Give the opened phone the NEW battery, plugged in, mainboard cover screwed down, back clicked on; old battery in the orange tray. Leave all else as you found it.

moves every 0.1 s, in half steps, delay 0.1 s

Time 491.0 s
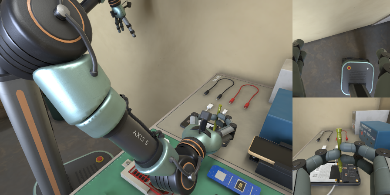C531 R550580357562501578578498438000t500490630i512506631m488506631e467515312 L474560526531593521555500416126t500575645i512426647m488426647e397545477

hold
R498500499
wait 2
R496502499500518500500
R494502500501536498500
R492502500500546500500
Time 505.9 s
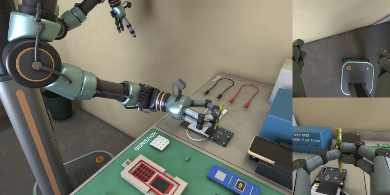C531 R550578355592500461461498408000t500490630i512506631m488506631e441537345 L474560526531593520555500416126t500575645i512426647m488426647e397545477

R497500495500408500500
R501500496500410500500
R502500499500414500500
R504498499500416500500
R502498501502418501500
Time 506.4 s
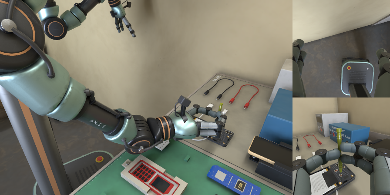C531 R550579356592500539539497408000t500490630i512506631m488506631e450517315 L474560526531593521555500416126t500575645i512426647m488426647e397545477

R501498502502418501500
R501498502500418500500
R499502502499434502500
R498504501499450502500
R495502503499472502500
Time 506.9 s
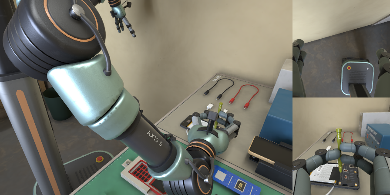C531 R550579357549500587587498451000t500490630i512506631m488506631e471515313 L474560525531593521555500416126t500575645i512426647m488426647e397545477

hold
hold
hold
R498500499
R500502500
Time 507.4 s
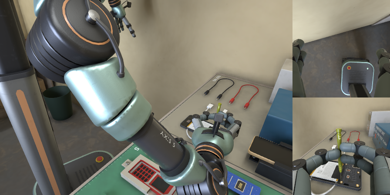C531 R550579357542500591591498458000t500490630i512506631m488506631e476518316 L474560526531593521555500416126t500575645i512426647m488426647e397545477

R499504502
R498504501
R496504501
R498504501
hold
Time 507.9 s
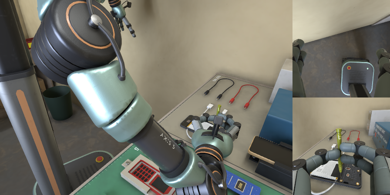C531 R550581358542500591591498458000t500490630i512506631m488506631e476519317 L474560526531593521555500416126t500575645i512426647m488426647e397545477

hold
hold
R496502499500518500500
R494502498500536500500
R490502497498546499500
R492502498498548499500
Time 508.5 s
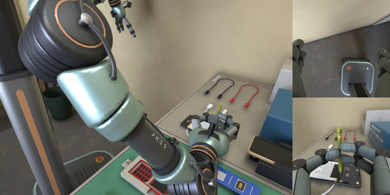C531 R550581357552500585585498448000t500490630i512506631m488506631e471518315 L474560526531593521555500416126t500575645i512426647m488426647e397545477

R494502500500548500500
R496502501500546500500
R496502499499546502500
R496502499499546502500
R494502500499546502500
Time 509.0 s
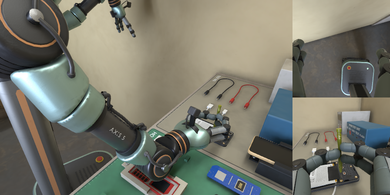C531 R550581357582500558558498418000t500490630i512506631m488506631e458515312 L474560526531593521555500416126t500575645i512426647m488426647e397545477

R496502501500546500500
R496502501500548500500
R496502501499548502500
R496502501499546502500
R498502501500544500500
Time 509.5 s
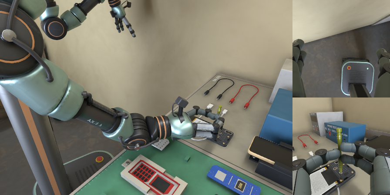C531 R550581356598500520520498402000t500490630i512506631m488506631e447521319 L474560526531593521555500416126t500575645i512426647m488426647e397545477

R497502503500546500500
R497502503499546502500
R498502501499546502500
R498502501500546500500
R497502503500546500500
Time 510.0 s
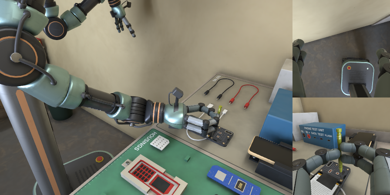C531 R550581356598500480480498402000t500490630i512506631m488506631e440531334 L474560526531593521555500416126t500575645i512426647m488426647e397545477

R497502503499546502500
R498502501501546502500
R498500501502546501500
R499500502500546500500
R499500502500544500500
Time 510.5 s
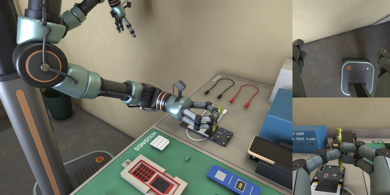C531 R549581355582500443443498418000t500490630i512506631m488506631e443540352 L474560526531593521555500416126t500575645i512426647m488426647e397545477

R500498500502528501500
R499494498502512501500
R499490498
R499486498500494500500
R499488496500462500500
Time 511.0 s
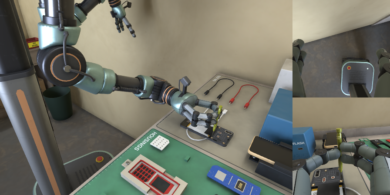C531 R549580355569501427427498431000t500490630i512506631m488506631e449543360 L474560526531593521555500416126t500575645i512426647m488426647e397545477

R500492494499426498500
R496496493499402498500
R497498495500394500500
R499500496499396502500
R501500498499406502500
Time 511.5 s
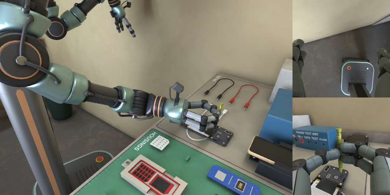C531 R550578355598499481481498402000t500490630i512506631m488506631e440529332 L473560526531593521555500416126t500575645i512426647m488426647e397545477

R502502499500414500500
R504500499500414500500
R502498501500416500500
R500500500502424501500
R499502502501442502500
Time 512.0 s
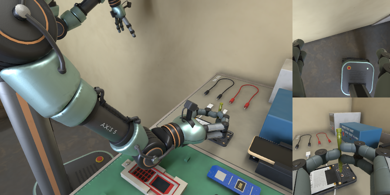C531 R550578357582500557557497418000t500490630i512506631m488506631e458513311 L474560526531593521555500416126t500575645i512426647m488426647e397545477

R499502504499464502500
R497498503500484500500
hold
hold
R498498501500500500500
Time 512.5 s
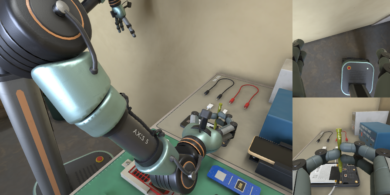C531 R550579357562501578578498438000t500490630i512506631m488506631e467514311 L474560526531593521555500416126t500575645i512426647m488426647e397545477

hold
hold
R498500501
R498502501
R498504501
R498504499
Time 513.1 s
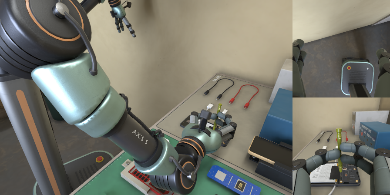C531 R550580357562501578578498438000t500490630i512506631m488506631e467514312 L474560526531593521555500416126t500575645i512426647m488426647e397545477

R498504499
R498504501
hold
hold
hold
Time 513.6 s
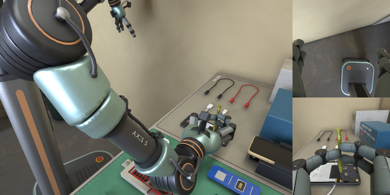C531 R550580357562500578578498438000t500490630i512506631m488506631e467516313 L474560526531593521555500416126t500575645i512426647m488426647e397545477

R498498499
R498494499
hold
R498496501
R498500501
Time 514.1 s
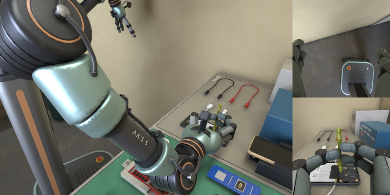C531 R550580357562501578578498438000t500490630i512506631m488506631e467515312 L474560526531593521555500416126t500575645i512426647m488426647e397545477

R498504501
hold
hold
hold
R496500499500518500500
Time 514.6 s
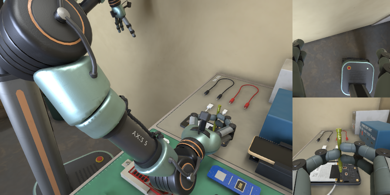C531 R550581357562500578578498438000t500490630i512506631m488506631e467516313 L474560526531593521555500416126t500575645i512426647m488426647e397545477

R494502500500536500500
R492502500500546500500
R494502500500546500500
R496502501499546502500
R496502501499546502500
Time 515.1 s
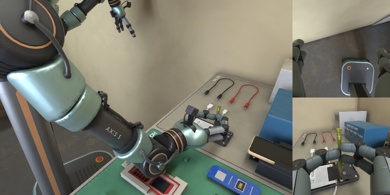C531 R550581357584500554554498416000t500490630i512506631m488506631e458515313 L473560526531593521555500416126t500575645i512426647m488426647e397545477

R496502501499546502500
R496502501500546500500
R496502501500546500500
R498502501499548502500
R498502501499548502500
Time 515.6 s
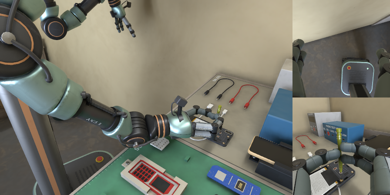C531 R550581356599500517517498401000t500490630i512506631m488506631e447521319 L474560526531593521555500416126t500575645i512426647m488426647e397545477

R498502501500546500500
R497502503500546500500
R498502501499546502500
R498502501499548502500
R498502501500548500500
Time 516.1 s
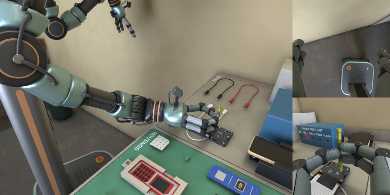C531 R549581356597500476476498403000t500490630i512506631m488506631e440531334 L474560526531593521555500416126t500575645i512426647m488426647e397545477

R498502501500546500500
R498500501502544501500
R500498500502528501500
R500494500500512500500
R499490498
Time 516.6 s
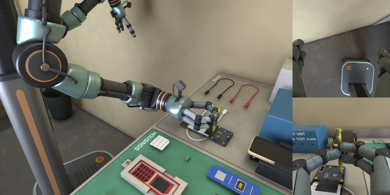C531 R549580356585500447447498415000t500490630i512506631m488506631e442539350 L474560526531593521555500416126t500575645i512426647m488426647e397545477

R499486498500494500500
R499488496500462500500
R499492496501428498500
R498496493500410500500
R498498493500408500500
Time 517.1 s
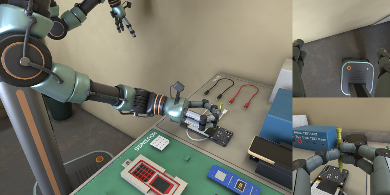C531 R550578356597500477477498403000t500490630i512506631m488506631e440533339 L474560526531593520555500416126t500575645i512426647m488426647e397545477

R501500496500412500500
R502502499500412500500
R504500501500414500500
R502498501500416500500
R502498501500418500500
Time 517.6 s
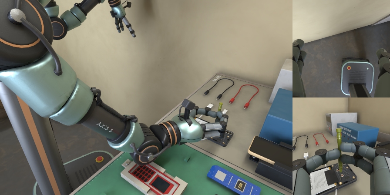C531 R550579357586500551551497414000t500490630i512506631m488506631e454514312 L474560526531593521555500416126t500575645i512426647m488426647e397545477

R502498501500418500500t500516492i500483487m500481481
R499502502501434502500
R497502503499452502500
R495502503499472502500
hold
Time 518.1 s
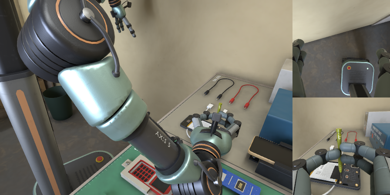C531 R550579357544500590590498456000t500490630i512506631m488506631e474517315 L474560526531593521555500416126t500575645i512426647m488426647e397545477

hold
hold
R498500501
R499502502
R499504502
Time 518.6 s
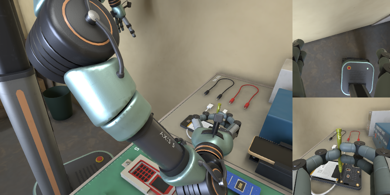C531 R550579358542501591591498458000t500490630i512506631m488506631e475518316 L474560526531593521555500416126t500575645i512426647m488426647e397545477

R498504501
R498502501
R498502501
hold
hold
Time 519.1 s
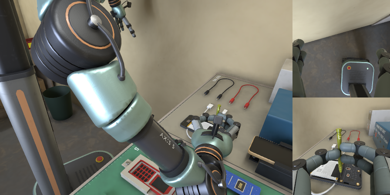C531 R550581358542500591591498458000t500490630i512506631m488506631e476519317 L474560526531593521555500416126t500575645i512426647m488426647e397545477

R496502499498518499500
R494502498498536499500
R492502498500546500500
R492502498500546500500
R494502498500548500500
